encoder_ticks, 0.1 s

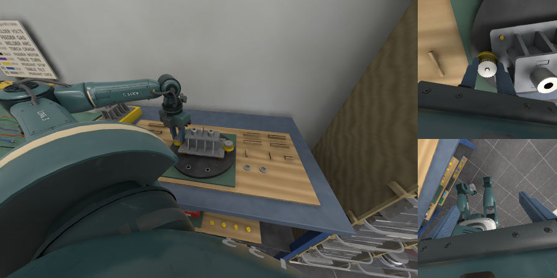R joints 123 46 -74 112 -50 115 -101, 303 -180 343, 0 0 -100, 0 -100 0, 110. L joints 77 107 -78 120 -87 88 -147, 280 477 84, 0 -1 -100, 32 -95 1, 31. Torso joints 358. Base. Head 49 40. Camera 85 64 445, 50 58 -64, 76 -65 0
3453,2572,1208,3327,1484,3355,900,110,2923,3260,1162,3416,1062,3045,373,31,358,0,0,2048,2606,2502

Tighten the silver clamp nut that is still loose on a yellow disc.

3453,2572,1208,3327,1484,3355,901,110,2923,3262,1162,3416,1061,3045,360,21,358,0,0,2048,2606,2502
